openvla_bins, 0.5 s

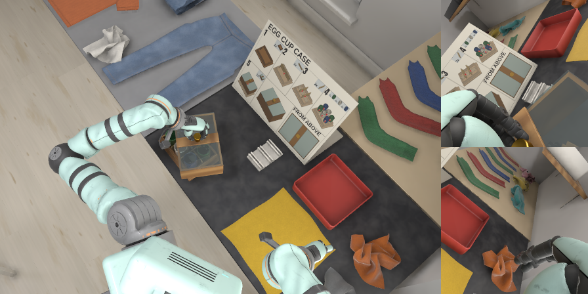R 212 267 925, 0 44 90, 92 -36 17, 81, tips 13 -10 103, 18 89 104, 3 90 105. L -69 -31 1163, 3 43 90, -97 24 -8, 15, tips 12 -23 104, 17 -49 106, 2 -51 105. Base. Camera 1228, 0 -43 -90

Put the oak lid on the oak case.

128 128 128 128 128 128 255 128 128 128 128 128 128 128 128 128 112 113 136 128 109 84 1 128 128 128 128 128 128 128 128 128 128 128 128
